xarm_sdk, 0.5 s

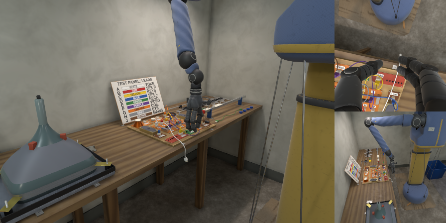R 188 -526 830, -1 3 -100, 95 32 0, 38, tips 0 -31 177, 15 29 178, -15 29 178. Base. Camera 953 210 1232, -59 -75 -29, -79 61 0
arm.set_servo_cartesian([187.7, -525.9, 829.9, -179.8, -1.6, 108.5])
arm.set_gripper_position(210)
arm.move_thumb(0.0, -30.8, 176.7)
arm.move_index(15.2, 29.4, 178.0)
arm.move_middle(-15.2, 29.2, 178.2)
base.move(0.0, 0.0, 0.0)

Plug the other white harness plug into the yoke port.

arm.set_servo_cartesian([185.2, -498.6, 782.7, -182.8, 14.4, 93.9])
arm.set_gripper_position(208)
arm.move_thumb(0.0, -30.9, 176.6)
arm.move_index(15.2, 29.1, 177.9)
arm.move_middle(-15.2, 28.5, 178.2)
base.move(-0.2, -0.1, 0.0)
